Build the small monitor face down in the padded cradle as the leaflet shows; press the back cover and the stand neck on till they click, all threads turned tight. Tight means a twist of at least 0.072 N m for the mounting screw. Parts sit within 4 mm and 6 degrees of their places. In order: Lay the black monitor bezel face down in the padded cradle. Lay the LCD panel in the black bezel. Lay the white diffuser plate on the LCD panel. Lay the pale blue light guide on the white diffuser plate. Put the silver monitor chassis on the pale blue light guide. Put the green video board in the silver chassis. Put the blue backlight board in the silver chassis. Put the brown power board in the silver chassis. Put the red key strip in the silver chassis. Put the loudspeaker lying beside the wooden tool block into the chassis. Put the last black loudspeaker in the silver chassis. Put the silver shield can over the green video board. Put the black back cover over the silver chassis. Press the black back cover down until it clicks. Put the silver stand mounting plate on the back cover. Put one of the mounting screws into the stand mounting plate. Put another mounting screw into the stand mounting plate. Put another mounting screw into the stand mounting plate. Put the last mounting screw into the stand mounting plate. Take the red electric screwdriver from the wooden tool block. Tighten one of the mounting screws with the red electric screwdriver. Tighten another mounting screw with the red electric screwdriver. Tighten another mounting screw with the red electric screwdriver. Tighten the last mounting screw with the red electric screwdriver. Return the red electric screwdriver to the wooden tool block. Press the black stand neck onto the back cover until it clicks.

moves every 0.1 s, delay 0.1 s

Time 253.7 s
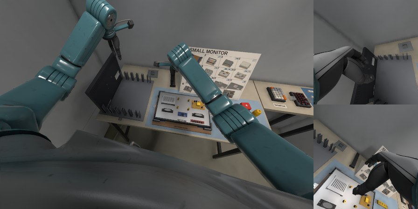C559 R526610363501600501527499596086t515496624i521597625m504597625e560579280 L450589378508599492554489417038t515480624i521427625m504427625e417571311 E516558

L444531511495464494500
L445531511495464494500
L448530510495465494500
L454528509496469495500
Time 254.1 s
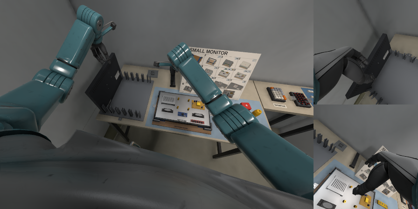C559 R526610363501600501527499596086t515496624i521597625m504597625e560579280 L427602383522597491586477454038t515480624i521427625m504427625e416572309 E516558

L471522506498481497500
L488515502499492500500
L497507500500498501500
hold
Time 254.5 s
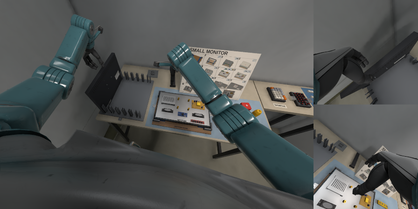C559 R526610363501600501527499596086t515496624i521597625m504597625e560579280 L414611385529596494594470483038t515480624i521427625m504427625e418570311 E516558

L500500501
hold
hold
L503505500
L505510500
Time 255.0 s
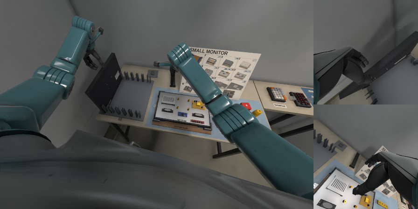C559 R526610363501600501527499596086t515496624i521597625m504597625e560579280 L414612385529596495594471484038t515480624i521427625m504427625e418570311 E516558

L505516500
L503518500
L502519499500501500500
L501519499
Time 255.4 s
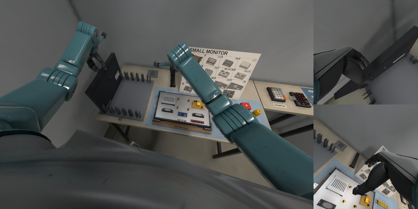C559 R526610363501600501527499596086t515496624i521597625m504597625e560579280 L416618385529596495594471484038t515480624i521427625m504427625e419572311 E516558

L504515499
L507511499
L506506499
hold
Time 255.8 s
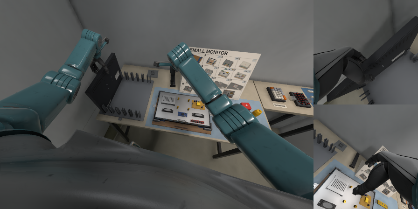C559 R526610363501600501527499596086t515496624i521597625m504597625e560579280 L418624385529596494594471483038t515480624i521427625m504427625e421574310 E516558

hold
Lt500496500i500502500m500502500
Lt500494500i500504500m500505500
Li500504500
Lt500495500i500504500m500505500
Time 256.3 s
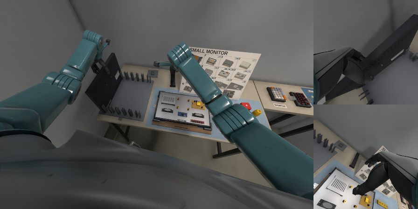C559 R526610363501600501527499596086t515496624i521597625m504597625e560579280 L418625385529596495594471483033t515477624i521428625m504429625e421575310 E516558

Lt500496500i500504500m500505500
Lt500496500i500504500m500505500
Lt500496500i500504500m500505500
Lt500496500i500504500m500505500
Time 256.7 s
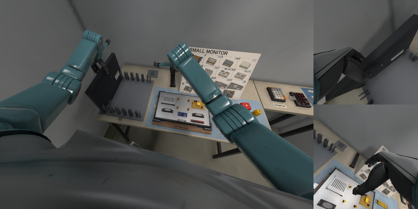C559 R526610363501600501527499596086t515496624i521597625m504597625e560579280 L418625385529596495594471483022t515471624i521433625m504435625e421575310 E516558

Lt500496500i500504500m500505500
Lt500496500i500504500m500505500
Lt500495500i500504500m500505500
Lt500495500i500505500m500505500
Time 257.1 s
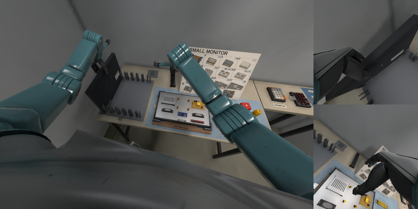C559 R526610363501600501527499596086t515496624i521597625m504597625e560579280 L418625385529596495594471483012t515467624i521438625m504441625e421575310 E516558

Lt500495500i500505500m500505500
Lt500495500i500505500m500503500
Lt500495500i500505500m500499500
Lt500500499i500505500
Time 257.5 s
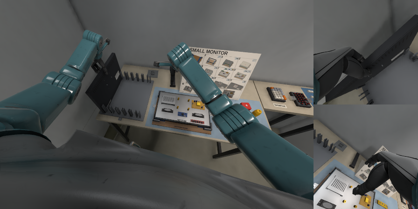C559 R526610363501600501527499596086t515496624i521597625m504597625e560579280 L418625385529596495594471483002t515462625i521444625m504446626e421575310 E516558

Lt500497499i500502500m500502499
Lt501484494i499509496m501508497
Lt503469486i499517491m501512495
Lt505462479i498523487m501514493
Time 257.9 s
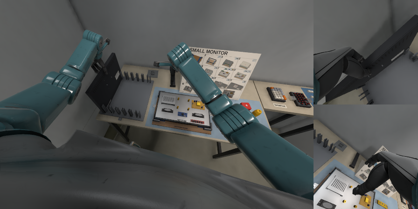C559 R526610363501600501527499596086t515496624i521597625m504597625e560579280 L418625385528596495594471483000t515461624i521446626m504446625e421575310 E516558

hold
hold
hold
Lt505464480
